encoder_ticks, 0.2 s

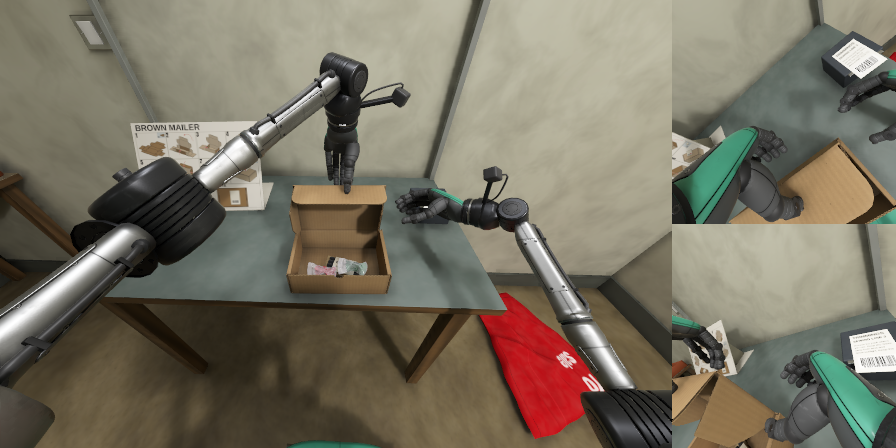R joints 35 29 -11 85 84 -58 23, 609 -149 945, -3 91 -41, 100 2 -2, 59, tips 15 10 125, 21 83 125, 4 84 125, -12 84 121, -28 87 109. L joints 91 2 -59 52 55 -100 41, 604 -1 1021, -39 2 -92, -92 0 39, 65, tips 15 -7 124, 22 -87 125, 4 -88 126, -12 -88 122, -27 -88 110. Torso joints 239. Base. Camera 144 4 1299, 75 4 -66, 4 -100 -1
2442,2380,1924,3012,3006,1391,2308,59,15,10,125,21,83,125,4,84,125,-12,84,121,-28,87,109,3089,2076,1377,2642,2673,910,2511,65,15,-7,124,22,-87,125,4,-88,126,-12,-88,122,-27,-88,110,239,0,0,2048

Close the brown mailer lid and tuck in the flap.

2579,2325,1878,2778,3053,1309,2115,59,15,10,125,21,83,125,4,84,125,-12,85,122,-28,87,109,3086,2078,1375,2646,2669,916,2514,50,15,-14,124,22,-87,125,4,-88,126,-12,-88,122,-27,-90,110,239,0,0,2048
